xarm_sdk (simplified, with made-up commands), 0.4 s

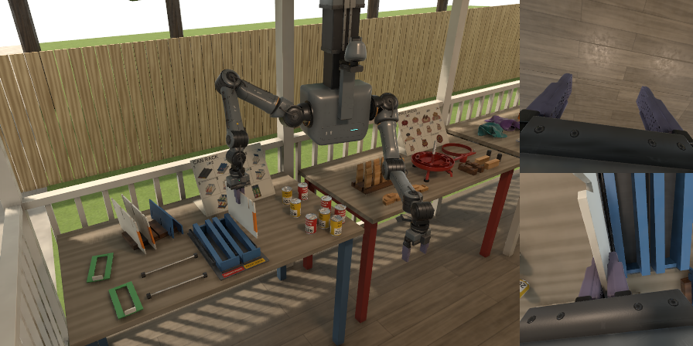R 233 -551 992, 5 2 -100, 29 -96 0, 10. L 624 99 840, 0 0 -100, -26 97 0, 94. Base. Camera 1722 -791 1872, -87 20 -44, 24 97 -4
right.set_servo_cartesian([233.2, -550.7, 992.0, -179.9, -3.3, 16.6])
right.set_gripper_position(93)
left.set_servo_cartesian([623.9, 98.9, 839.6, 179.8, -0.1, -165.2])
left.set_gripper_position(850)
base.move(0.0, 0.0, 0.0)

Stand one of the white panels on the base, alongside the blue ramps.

right.set_servo_cartesian([232.9, -550.5, 970.4, -179.9, -3.2, 16.2])
right.set_gripper_position(0)
left.set_servo_cartesian([624.1, 98.4, 839.7, 179.8, -0.1, -165.2])
